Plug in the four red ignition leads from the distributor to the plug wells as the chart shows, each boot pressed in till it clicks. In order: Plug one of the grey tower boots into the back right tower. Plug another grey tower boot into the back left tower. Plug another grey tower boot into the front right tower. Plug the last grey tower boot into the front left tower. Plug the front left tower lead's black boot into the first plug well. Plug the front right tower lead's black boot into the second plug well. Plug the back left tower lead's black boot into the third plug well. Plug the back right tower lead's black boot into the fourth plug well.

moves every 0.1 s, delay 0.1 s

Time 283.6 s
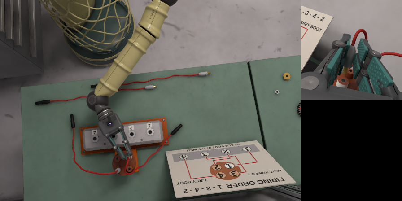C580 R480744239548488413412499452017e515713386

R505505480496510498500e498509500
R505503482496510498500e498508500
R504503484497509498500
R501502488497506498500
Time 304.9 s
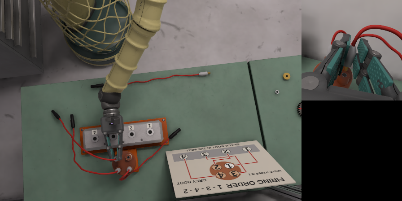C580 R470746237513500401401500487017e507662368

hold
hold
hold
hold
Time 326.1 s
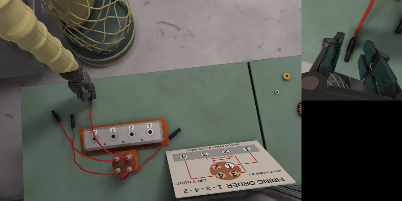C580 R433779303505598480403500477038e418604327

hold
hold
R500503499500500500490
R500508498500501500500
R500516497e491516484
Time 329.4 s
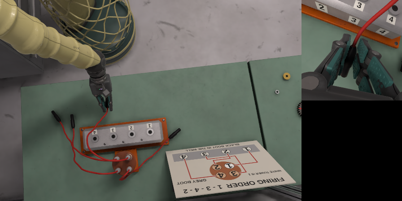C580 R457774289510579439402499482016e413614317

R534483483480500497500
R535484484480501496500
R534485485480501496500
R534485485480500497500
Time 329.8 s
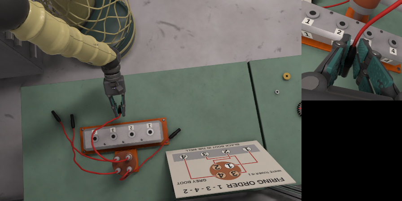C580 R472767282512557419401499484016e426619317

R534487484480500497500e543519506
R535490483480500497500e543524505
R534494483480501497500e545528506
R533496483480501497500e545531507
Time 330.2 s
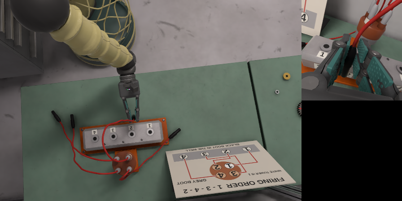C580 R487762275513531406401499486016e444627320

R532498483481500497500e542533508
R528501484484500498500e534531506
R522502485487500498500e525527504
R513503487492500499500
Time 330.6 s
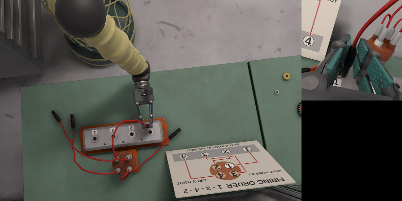C580 R500761268513505401401499487016e462641323

R505503492
R501501497
R500499499
hold
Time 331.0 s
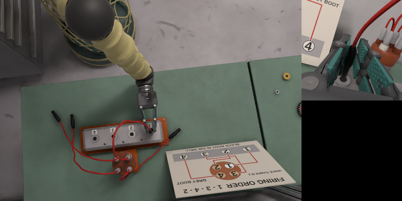C580 R503762264513500401401499487016e466646324

hold
R498503499
R498505498
R499506498
R500507500501500500500
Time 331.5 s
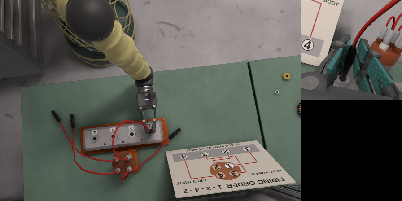C580 R502764264513500401401499487016e466647323

R500508501
R500507501
R500504501
hold
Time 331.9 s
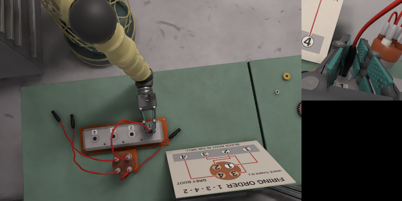C580 R502767264513501401401500487016e467649323

hold
hold
R501504501e499505497
R501509501
R500512501
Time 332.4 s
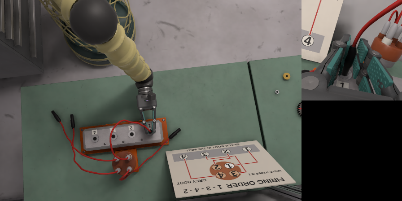C580 R502768264512501401401499488016e467650322

R500513501
R500513501
R501515500
R501511500
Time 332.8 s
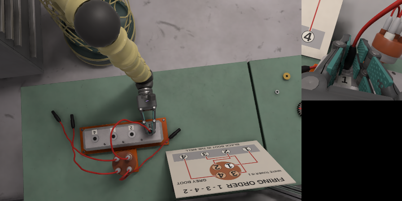C580 R502772264512500401401500488016e469655322

hold
R501503500
R501498500e494494498
hold
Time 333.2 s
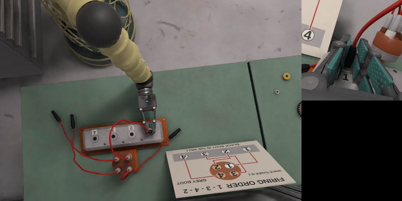C580 R502773264512500401401500488016e470656322

R501498501
hold
R500498501
R500498501500500499515
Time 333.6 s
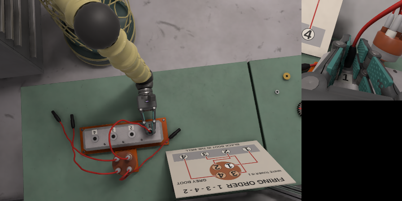C580 R502773263512501401401499488016e468655322

hold
R500498501
hold
hold
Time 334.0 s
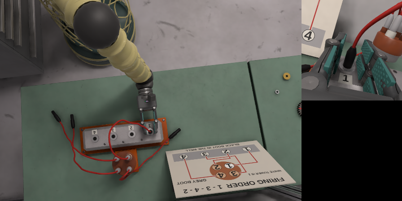C580 R502772264513501401401500487032e468655322

R499499503
R498498507500500501500
R494496512502502501500
R489495515504504502500
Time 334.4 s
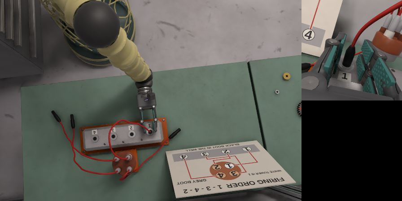C580 R501772265512502401401499488032e468654322

R482494517507506503500e487483497
R476495518510508503507e480480494
R471495517513509503500e474476493
R468496516515509504500e468473491
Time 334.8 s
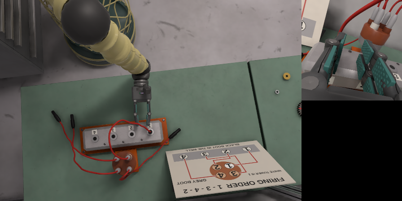C580 R493770273502514401400496497037e463647321

R467496516517508503500e462472490
R466497516519507502500e456472490
R465498515520504502500e449473489
R465498513519502501500e445474489
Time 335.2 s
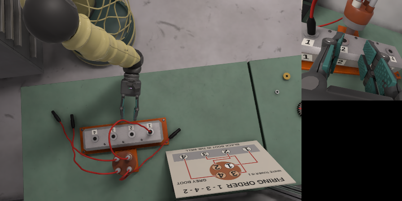C580 R478769279491539408401491506039e447635317

R463500510519500501500e439477489
R462501507519497501500
R460503504519494500500
R458504502519492500500
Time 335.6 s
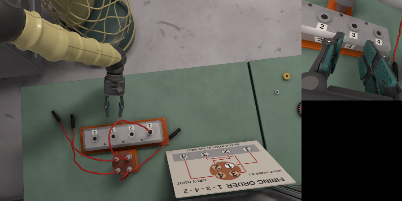C580 R462769283493563423401489500039e422624313

R457505501517491500500e435483503
R457505501516490500500e440483507
R457505500515489501500e452482512
R457504500514488502500e464480515
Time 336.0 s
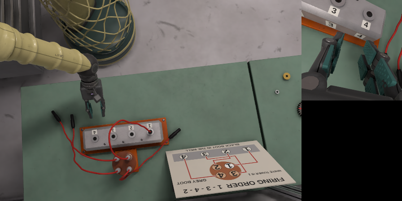C580 R443771283504581441402491482039e393617313

R456505499514487502500
R456505497513486502500
R454507495512486502500
R453507494512486503500
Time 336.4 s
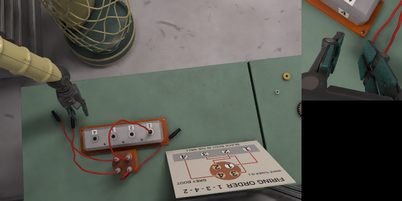C580 R423774282512591460408494460039e379609319

R454507495512485504500e497494505
R457507494510486504500e499498502
R462507495508488503500
R470507496506490503500
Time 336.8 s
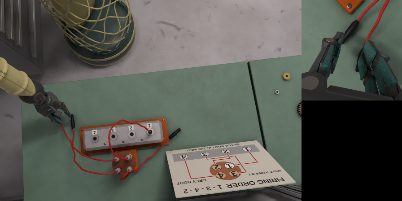C580 R404778279514596478419498441039e374607322

R481505497504493502500
R490503498502496502500e512502496
R495501500
hold
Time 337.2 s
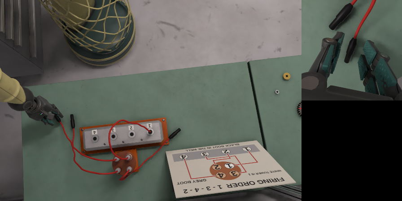C580 R396780278514598484426500433039e377608321

R500499501500500500500
R501499501
R502501500500500500490
R502508498500501500500
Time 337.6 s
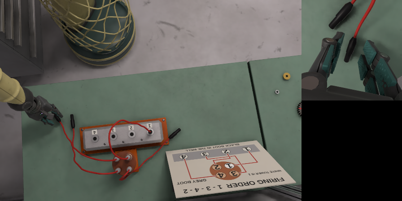C580 R396780278514598485426500433039e378608321

R501515496
R501521496500501500500
R502524496500501500500
R502519497500501500500
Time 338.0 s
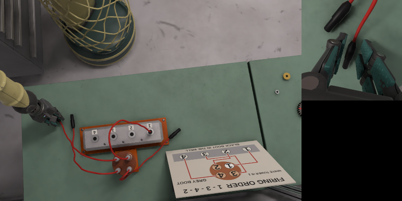C580 R397787276513598485425500434029e377614316

R502512498
R501505500
hold
hold
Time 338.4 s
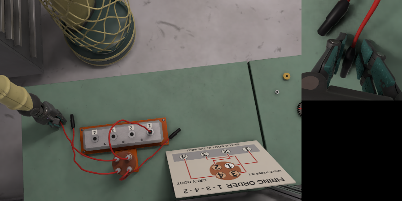C580 R397792275513598485424500435029e376619312

R500499501500500500472
R500499501
hold
hold
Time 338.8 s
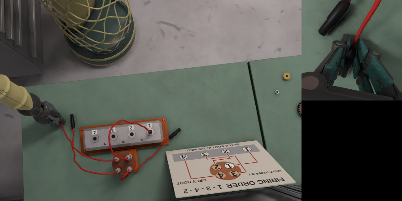C580 R397792275513598485424500435017e376619313

hold
hold
hold
hold
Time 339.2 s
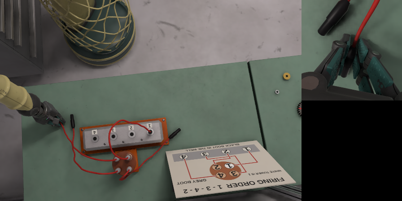C580 R397792275513598485424500435017e376619312

R501496501
R502493500499501500500
R508489500498504499500
R514485500496507498500
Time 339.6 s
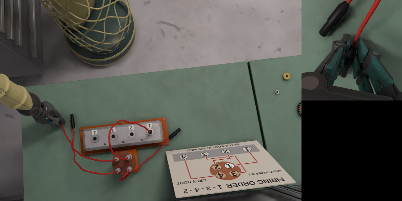C580 R398790275513598484423500436017e376618313

R522482499493510498500e479493509
R529482497491513498500e469499507
R532484497490514497500e471505504
R532485497489515497500e481506501
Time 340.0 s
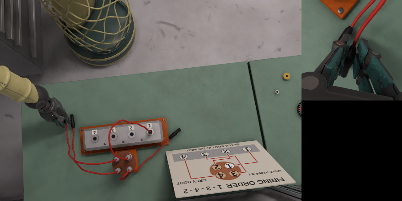C580 R408783274513595471413496450017e368616317

R532484496488515498500e496505498
R533483497487514498500e511503495
R534483497486514498500e524501493
R534483497486513498500e536499493
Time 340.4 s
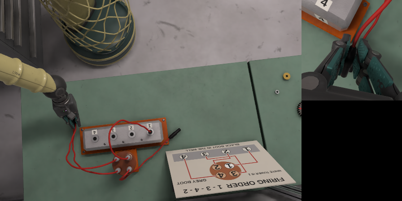C580 R423776272508588452404493471017e366617316

R533485496485512499500e541501492
R533486496484512499500e535509490
R532488496484510500500e529516487
R532488496483509500500
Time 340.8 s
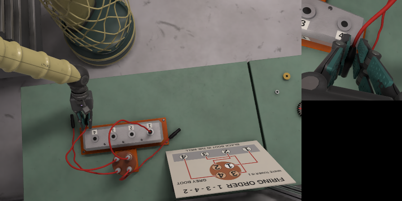C580 R437770271498574433401490492017e382619312

R533488496482507500500
R533488496481505501500
R532488495481503500500e547517494
R532489496481501500500e547518496
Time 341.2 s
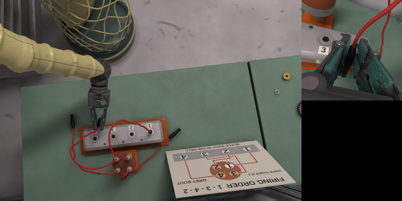C580 R451764269490554416401490505017e400626308

R531491495481498499500e548517499
R532493495481496499500e549518501
R533496496481494498500e547521501
R533498496482492497500e547522504
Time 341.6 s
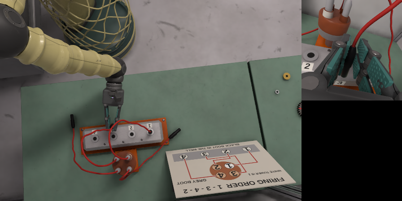C580 R465761267493529404400493505017e420633307

R531500495484490497500e556516513
R529501495486490497500e564511522
R524502494489491497500e558509523
R518503493493494498500e545509520
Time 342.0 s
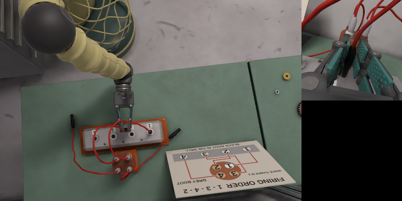C580 R479761264508506400400498492017e444640313

R509503493496497498500e529506514
R505502495498498499500e518504510
Re509501506
R501499500
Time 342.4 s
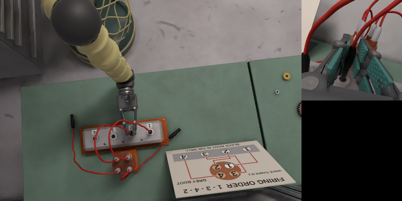C580 R483763262513500401401500487017e459644319

hold
hold
hold
R499499500
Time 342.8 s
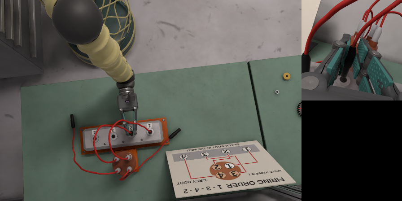C580 R483763262513500401401500487017e459643320

R499499501
R499501500
R499503499501500500500e508500505
R499505499e513502508
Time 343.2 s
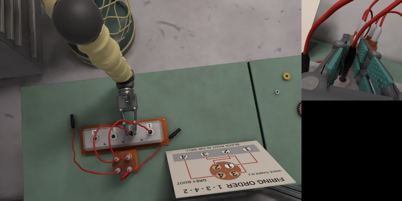C580 R482763261513500401401500487017e459644320

R500506501e514504508
R500506501e512506506
R500507500
R499506500
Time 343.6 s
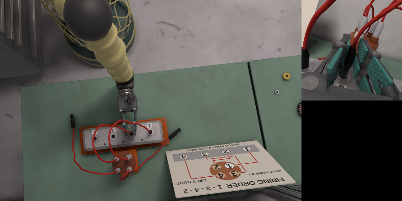C580 R482766261513501401401500487017e465645323

hold
R501500501
hold
R499500501
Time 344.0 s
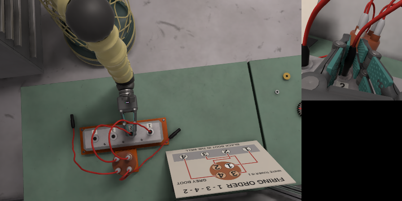C580 R482767261513501401401500487017e466647323

hold
R500502501
R501507501
R500510501
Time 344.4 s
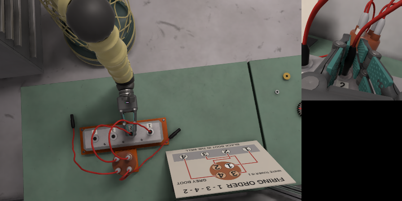C580 R482768261513501401401500487017e466647323

R499512501
R499512500
R500514500e501511496
R500513500e500510496
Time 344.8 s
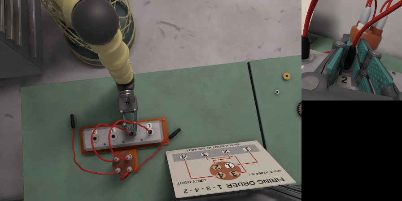C580 R482772261513500401401500487017e468652323

hold
R499505500502500501500
R500500501
R500497501
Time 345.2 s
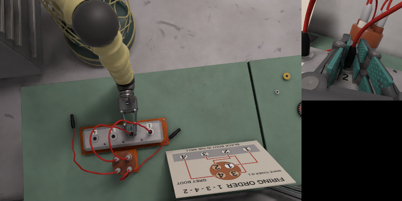C580 R482773261513500401401500487017e468653322

hold
R499497501
hold
hold
R500497501500500500515
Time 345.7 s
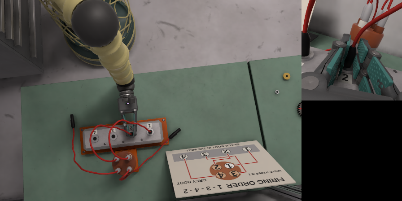C580 R482773261513501401401500487017e468652322

hold
hold
R500500501
R500500503
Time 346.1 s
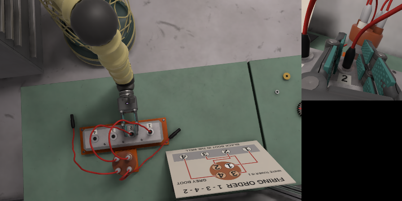C580 R482772261513501401401500487032e467651322

R500498507
R503495512501501500500e499494502
R508493517505503498500e494485502
R513493517509505496500e491480502
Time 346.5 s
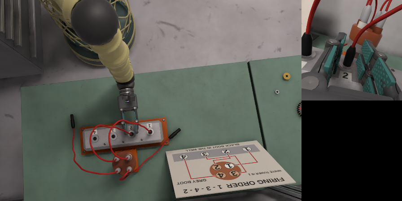C580 R483771264512502401401500488032e467650323

R520494513512508495500e487477501
R523495510515509495507e483477499
R525496510516509494500e482478498
R526495510516509493500e481481497
